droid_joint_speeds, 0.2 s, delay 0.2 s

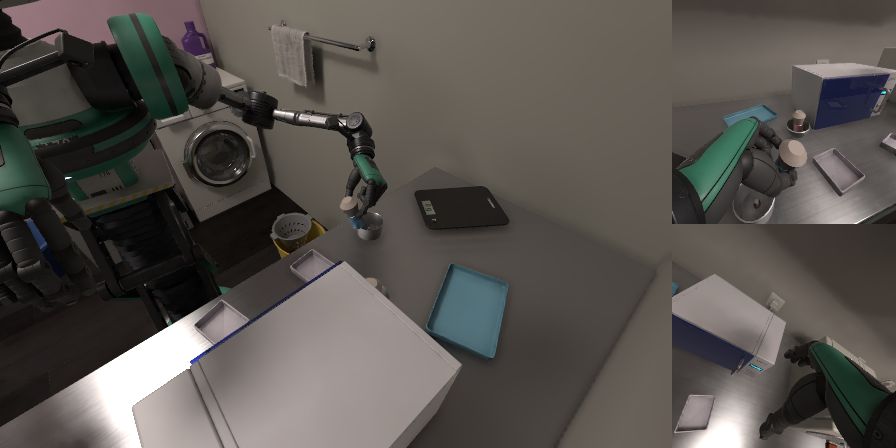R joints 85 11 -60 99 46 -110 68, 472 48 337, 0 -1 -100, 100 0 0, 96, tips 15 -12 123, 21 106 124, 4 106 125, -13 107 122, -28 104 102. L joints -31 43 44 96 105 -62 -20, 364 481 108, 22 -61 -76, -98 -13 -18, 15, tips 15 -25 124, 15 -67 125, 7 -45 62, -10 -43 56, -22 -42 51. Torso joints 337. Camera 818 186 568, -65 35 -68, 52 85 -6

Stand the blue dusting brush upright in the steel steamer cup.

[0.00, 0.00, 0.00, 0.00, 0.00, 0.00, 0.00, 0.00, 0.000, 0.000, 0.000, 0.000, 0.000, 0.000, 0.000, 0.000, 0.000, 0.000, 0.000, 0.000, 0.000, 0.000, 0.000, 0.07, 0.05, 0.00, -0.35, 0.11, -0.05, 0.36, 1.00, 0.000, 0.000, 0.000, 0.000, 0.000, 0.000, 0.000, 0.000, 0.000, 0.000, 0.000, 0.000, 0.000, 0.000, 0.000, 0.000]
